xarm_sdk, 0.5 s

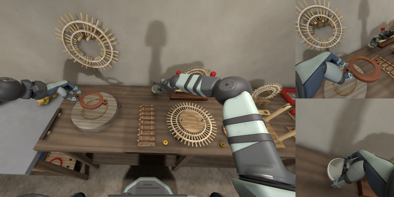R 689 -68 77, 16 41 -90, 94 -34 1, 50, tips 12 -3 105, 13 81 106, 5 38 53, -8 36 47. L 463 302 261, -2 -57 -82, -100 3 1, 8, tips 13 -23 104, 13 -51 106, 6 -37 56, -9 -35 50. Base. Head 0 50. Camera 132 2 647, 64 0 -77, 0 -100 0
right.set_servo_cartesian([688.6, -67.8, 76.9, 179.1, -25.9, 70.4])
right.set_gripper_position(527)
right.move_thumb(12.4, -3.1, 105.1)
right.move_index(12.7, 81.1, 106.0)
right.move_middle(5.2, 37.8, 53.1)
right.move_ring(-8.2, 35.6, 46.9)
left.set_servo_cartesian([462.8, 302.4, 260.7, 179.4, -34.6, -91.4])
left.set_gripper_position(89)
left.move_thumb(13.2, -22.8, 104.0)
left.move_index(12.9, -51.1, 105.5)
left.move_middle(5.8, -36.7, 56.2)
left.move_ring(-8.8, -34.6, 50.0)
base.move(0.0, 0.0, 0.0)
head.move(0.0, 50.4)

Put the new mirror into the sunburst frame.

right.set_servo_cartesian([632.0, -99.6, 174.8, 179.2, -25.9, 70.4])
right.set_gripper_position(367)
right.move_thumb(12.4, 4.7, 106.5)
right.move_index(12.9, 73.5, 107.3)
right.move_middle(5.2, 37.8, 53.0)
right.move_ring(-8.1, 35.7, 46.8)
left.set_servo_cartesian([462.6, 302.7, 260.8, 179.4, -34.6, -91.4])
left.set_gripper_position(0)
left.move_thumb(13.4, -28.2, 102.7)
left.move_index(14.2, -45.3, 104.3)
left.move_middle(5.8, -36.7, 55.5)
left.move_ring(-8.8, -35.1, 49.6)
